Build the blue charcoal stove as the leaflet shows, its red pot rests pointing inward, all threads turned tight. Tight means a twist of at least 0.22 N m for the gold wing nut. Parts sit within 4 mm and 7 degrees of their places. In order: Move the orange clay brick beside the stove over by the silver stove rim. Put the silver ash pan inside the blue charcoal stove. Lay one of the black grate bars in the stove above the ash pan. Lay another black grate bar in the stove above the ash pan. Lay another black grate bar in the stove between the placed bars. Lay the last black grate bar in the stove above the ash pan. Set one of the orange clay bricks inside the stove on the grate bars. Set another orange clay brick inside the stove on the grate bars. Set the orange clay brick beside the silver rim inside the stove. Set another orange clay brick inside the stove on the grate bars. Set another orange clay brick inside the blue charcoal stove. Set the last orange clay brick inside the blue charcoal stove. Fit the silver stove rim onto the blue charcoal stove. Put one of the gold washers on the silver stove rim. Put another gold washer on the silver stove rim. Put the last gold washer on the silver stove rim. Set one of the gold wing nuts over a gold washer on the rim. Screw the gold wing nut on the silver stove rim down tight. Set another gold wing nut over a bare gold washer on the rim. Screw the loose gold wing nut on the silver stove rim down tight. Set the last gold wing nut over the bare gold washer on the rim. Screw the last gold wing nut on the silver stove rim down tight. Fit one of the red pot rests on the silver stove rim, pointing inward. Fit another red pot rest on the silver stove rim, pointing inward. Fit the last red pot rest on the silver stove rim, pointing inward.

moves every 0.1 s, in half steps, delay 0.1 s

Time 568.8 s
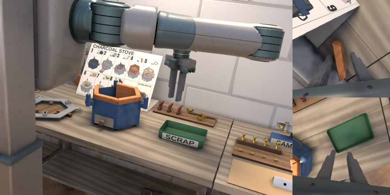C521 R540607531500600500562500421033e586532460 L413637665509599507418511443050e352541602

L498498499500500500463
hold
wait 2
L497486497
L497462495500498500500
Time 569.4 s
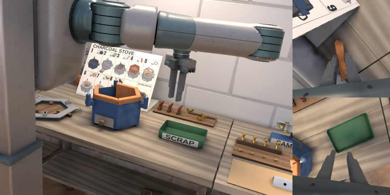C521 R540607531500600500562500421033e586532460 L413637665509599507418511443020e352541602

L492442479500494500500
L486430456500488500500
L475434422498478499500e428444488
L461442386496466499500
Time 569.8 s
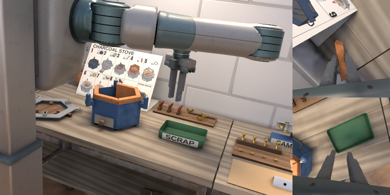C521 R540607531500600500562500421033e586532460 L412630662508599507421511440020e348536601

L449452358494458500500
L445458341494454500500
L453460343493452498500
L472462358493454498500
